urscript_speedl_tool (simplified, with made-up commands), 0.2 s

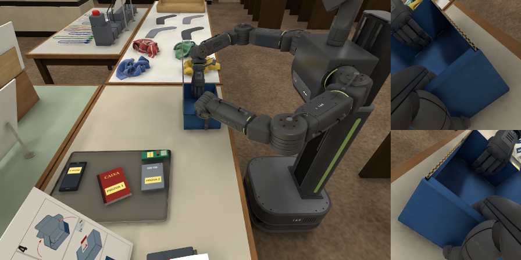R 34 612 998, 4 100 8, -5 8 -100, 20, tips 13 31 104, 17 63 105, 4 65 105, -10 66 102, -23 65 92. L 49 628 762, 2 100 -3, 10 -3 -99, 5, tips 14 -29 104, 18 -45 103, 4 -47 103, -10 -48 102, -23 -48 91. Base. Camera 642, 1 65 76, 100 -1 0

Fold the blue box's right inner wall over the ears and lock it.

right: speedl(in_tool([-0.002, -0.001, 0.001, 0.00, 0.00, 0.00]), a=5)
right: rq_move(241)
right: set_thumb([0.000, 0.000, 0.000])
right: set_index([0.000, 0.000, 0.000])
right: set_middle([0.000, 0.000, 0.000])
right: set_ring([0.000, 0.000, 0.000])
right: set_little([0.000, -0.011, -0.003])
left: speedl(in_tool([0.000, 0.000, 0.000, 0.00, 0.00, 0.00]), a=5)
left: rq_move(255)
left: set_thumb([0.000, 0.000, 0.000])
left: set_index([0.000, 0.000, 0.000])
left: set_middle([0.000, 0.000, 0.000])
left: set_ring([0.000, 0.000, 0.000])
left: set_little([0.000, 0.000, 0.000])
set_base([0.000, 0.000, 0.00])
